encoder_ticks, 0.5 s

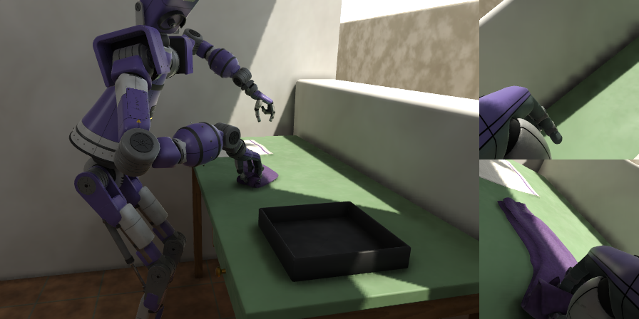R joints 39 49 -42 123 49 -50 -5, 393 -83 822, 8 12 -99, 56 82 15, 5, tips 16 43 120, 21 61 124, 4 63 124, -13 64 122. L joints 26 108 -30 113 58 -27 59, 440 464 941, 3 1 -100, -98 -21 -3, 23, tips 15 -20 124, 15 -73 125, 6 -43 74, -10 -41 66. Torso joints 439. Base. Camera 461 -1277 1230, -8 96 -27, 100 8 1
2495,2606,1566,3449,2607,1484,1989,5,16,43,120,21,61,124,4,63,124,-13,64,122,2347,3276,1706,3333,2702,1737,2714,23,15,-20,124,15,-73,125,6,-43,74,-10,-41,66,439,0,0,2048

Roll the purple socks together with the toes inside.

2561,2562,1537,3441,2586,1346,2029,0,17,52,117,21,53,122,4,57,123,-13,59,122,2346,3276,1706,3332,2703,1737,2713,23,15,-20,124,15,-73,125,6,-44,74,-10,-41,66,439,0,0,2048
